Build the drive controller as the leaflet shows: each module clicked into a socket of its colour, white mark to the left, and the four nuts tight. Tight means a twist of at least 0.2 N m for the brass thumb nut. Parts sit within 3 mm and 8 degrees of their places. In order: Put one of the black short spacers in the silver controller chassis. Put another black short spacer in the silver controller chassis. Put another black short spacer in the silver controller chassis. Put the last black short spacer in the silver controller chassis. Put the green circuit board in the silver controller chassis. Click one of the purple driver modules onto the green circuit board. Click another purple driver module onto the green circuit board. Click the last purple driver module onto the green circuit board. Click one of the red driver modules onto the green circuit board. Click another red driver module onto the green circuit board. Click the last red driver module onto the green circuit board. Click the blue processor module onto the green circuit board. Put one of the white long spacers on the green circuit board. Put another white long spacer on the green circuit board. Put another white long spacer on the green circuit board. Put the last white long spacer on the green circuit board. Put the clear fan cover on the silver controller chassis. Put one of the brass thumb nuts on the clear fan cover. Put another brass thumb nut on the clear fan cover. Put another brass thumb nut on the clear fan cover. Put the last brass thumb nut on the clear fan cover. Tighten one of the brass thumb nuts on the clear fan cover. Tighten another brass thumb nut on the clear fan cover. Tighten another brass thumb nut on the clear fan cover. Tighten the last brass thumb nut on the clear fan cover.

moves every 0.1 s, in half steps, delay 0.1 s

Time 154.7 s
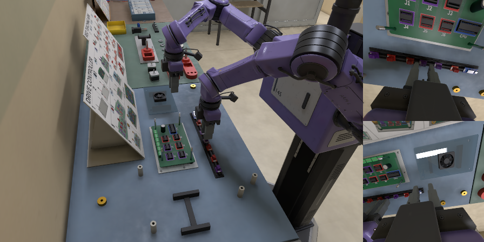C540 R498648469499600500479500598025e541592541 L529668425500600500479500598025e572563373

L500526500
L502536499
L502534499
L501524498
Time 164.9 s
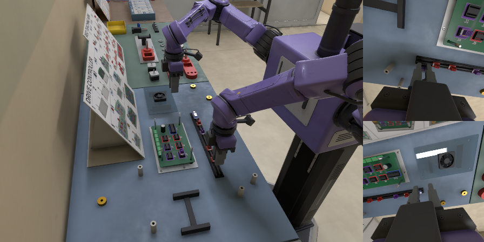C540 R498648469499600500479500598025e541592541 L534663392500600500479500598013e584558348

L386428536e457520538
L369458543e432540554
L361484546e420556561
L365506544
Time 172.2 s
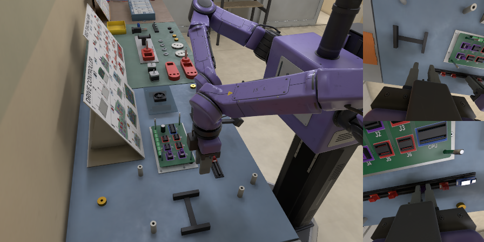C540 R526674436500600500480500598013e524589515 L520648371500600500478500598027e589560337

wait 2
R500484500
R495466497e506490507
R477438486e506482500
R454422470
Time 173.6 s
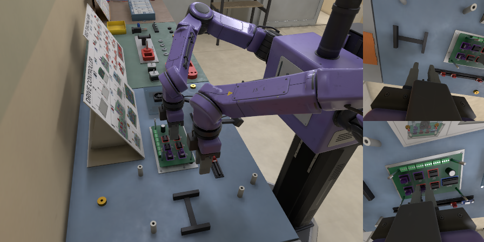C540 R497664417501600500479500598013e520589497 L520648371500600500478500598027e589560337

R480522487
hold
hold
hold
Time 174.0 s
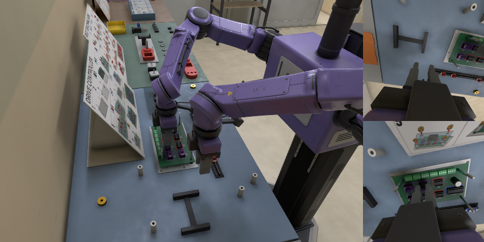C540 R494667415500600500479500598013e519592492 L520648371500600500478500598027e589560337

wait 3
R500502500
R500506500
R500512500
R500518500
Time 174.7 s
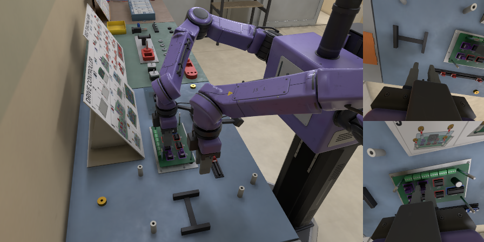C540 R494668415500600500479500598013e519592492 L520648371500600500478500598027e589560337

R501520502
R501520502
R501522502
R501526502e496518499
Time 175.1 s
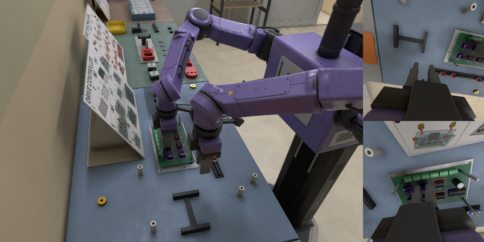C540 R494670415500600499479501598013e518593492 L520648371500600500478500598027e589560337

hold
R501520502
R501506502
R501496502
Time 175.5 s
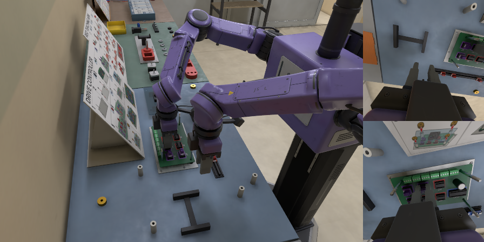C540 R494671415499600499479500598013e518594492 L520648371500600500478500598027e589560337

R501494502
hold
R500494500
hold
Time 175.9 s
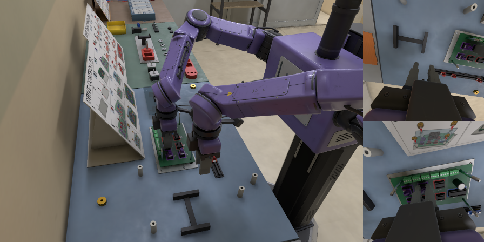C540 R494670415500600500479500598013e518593492 L520649371500600500478500598027e589560337

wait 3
R500500500
R500502500
hold
R500502500500500500511
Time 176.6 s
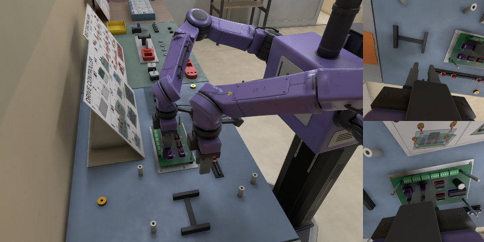C540 R494670415500600500479500598013e518593492 L520648371500600500478500598027e589560337

hold
R500498500
R502486501
R506468500
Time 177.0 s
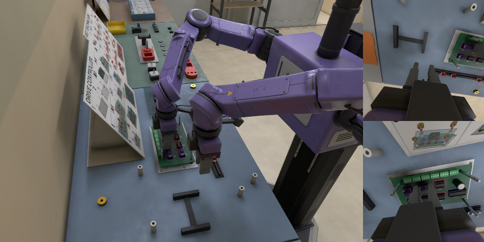C540 R494670415500600500479500598024e518593492 L520648371500600500478500598027e589560337

R527444500e510468512
R554430500500500500503e513458517
R590444502e515458523
R618470504e515460516
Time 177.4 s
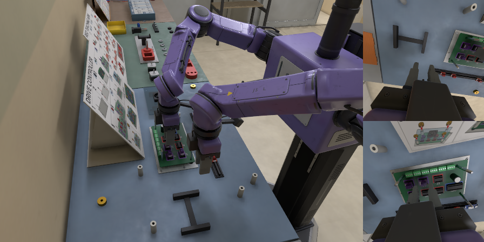C540 R497664415500600499479501598027e519589494 L520649371500600500478500598027e589560337

R635502506502500499500e512470511
R637522505e509478502
R626534504e504488493
R607538503e502492487
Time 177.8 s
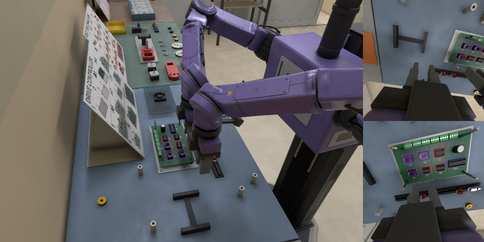C540 R516661415499600500479500598027e522584496 L520648371500600500478500598027e589560337

R576536502e498502486
R546532501
R521522502
hold
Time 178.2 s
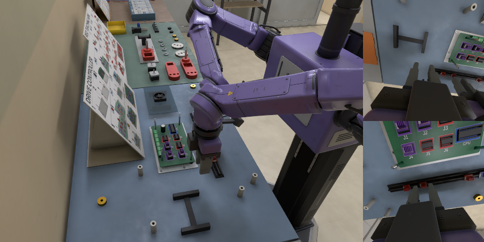C540 R530666416500600500479500598027e522583494 L520648371500600500478500598027e589560337

hold
R502502499
hold
hold
R500500500
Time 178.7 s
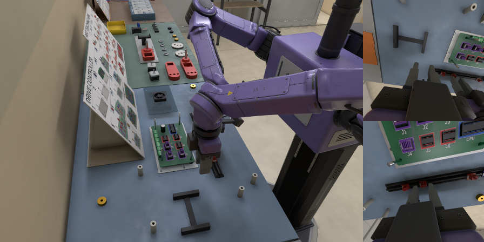C540 R531668416500600500479500598027e521584494 L520648371500600500478500598027e589560337

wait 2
R500512500500502500500
R498526501
R500534500
R500534500
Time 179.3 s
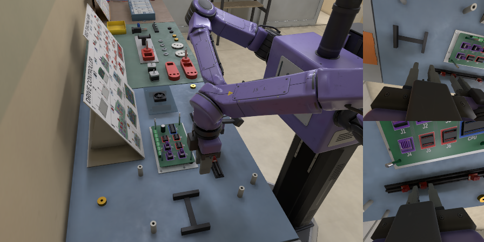C540 R531670416500600500479500598027e521584493 L520648371500600500478500598027e589560337

R500524500
hold
hold
hold
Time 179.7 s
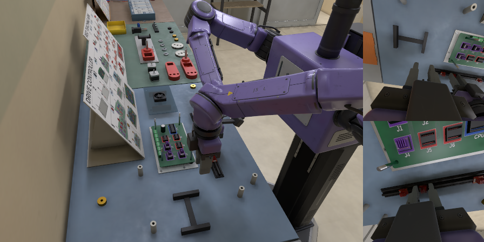C540 R531674416500600500479500598027e520586492 L520648371500600500478500598027e589560337

hold
R500500500500500500473
hold
hold
hold
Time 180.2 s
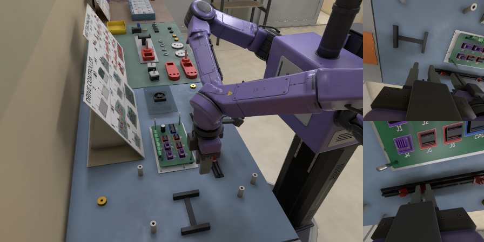C540 R531674416500600500479500598013e520586492 L520648371500600500478500598027e589560337

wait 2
R500486500e502498506
R496470501e503492512
R483444507e509480524
R465428515e513474536
R435432528e512482547
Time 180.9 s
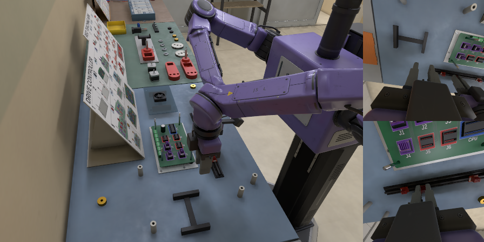C540 R530669416500600500479500598013e521585494 L520648371500600500478500598027e589560337

R409454538e507500552
R390482545e503514551
R387504548e499528544
R397520545
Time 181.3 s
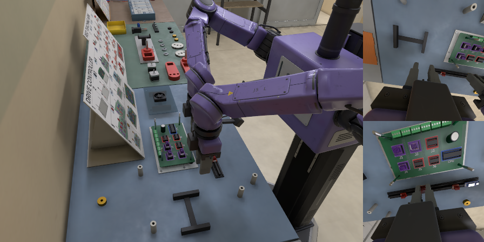C540 R516662422501600500479500598013e522584502 L520648371500600500478500598027e589560337

R415526538
R441528526
R465526515501498502500
hold
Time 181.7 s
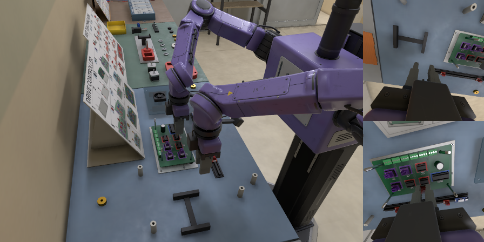C540 R503666428501600500479500598013e522588506 L520648371500600500478500598027e589560337

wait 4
R500500500
hold
hold
R500504500
R500508500
